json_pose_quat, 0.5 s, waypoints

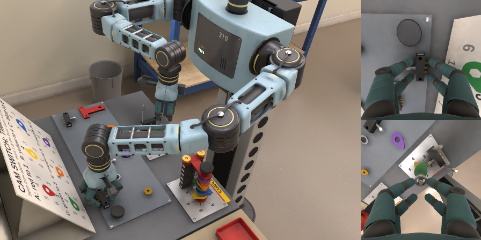R 303 9 142, 0 -1 -100, -72 -70 1, 21, tips 19 -19 131, 19 19 131, -19 16 130, -19 -15 130. L 585 104 28, 0 -1 -100, 100 -9 0, 28, tips 18 22 131, 19 -22 131, -19 -22 131, -19 22 131. Camera 853 699 887, -50 -56 -65, -79 60 9
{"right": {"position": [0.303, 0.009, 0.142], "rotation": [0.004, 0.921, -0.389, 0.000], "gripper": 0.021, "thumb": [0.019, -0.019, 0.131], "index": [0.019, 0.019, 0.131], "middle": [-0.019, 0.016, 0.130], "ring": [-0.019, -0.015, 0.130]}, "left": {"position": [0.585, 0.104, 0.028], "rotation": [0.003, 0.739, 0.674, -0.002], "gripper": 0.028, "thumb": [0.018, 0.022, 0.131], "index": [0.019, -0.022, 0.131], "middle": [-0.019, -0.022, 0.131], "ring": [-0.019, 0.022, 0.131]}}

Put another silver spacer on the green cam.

{"right": {"position": [0.303, 0.009, 0.129], "rotation": [0.003, 0.921, -0.389, 0.001], "gripper": 0.007, "thumb": [0.019, -0.017, 0.130], "index": [0.019, 0.016, 0.130]}, "left": {"ring": [-0.019, 0.022, 0.132]}}
